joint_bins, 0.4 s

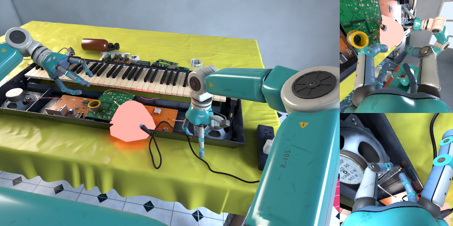R joints 114 50 -110 86 -63 67 125, 542 -201 26, -2 0 -100, -22 98 0, 22, tips 0 -17 123, 96 0 109, 0 18 123, -96 0 109. L joints 71 51 -31 73 -56 86 -16, 559 176 171, -10 -86 -50, 66 -43 61, 50, tips 0 32 123, 32 0 124, 0 -31 124, -32 0 123. Torso joints 251. Camera 36 -194 559, 74 13 -66, 18 -98 2

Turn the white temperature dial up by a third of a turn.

127 127 128 128 127 127 128 44 128 128 128 128 128 128 128 128 128 128 128 128 128 128 128 127 128 128 128 101 128 128 128 128 128 128 128 128 128 128 128 128 128
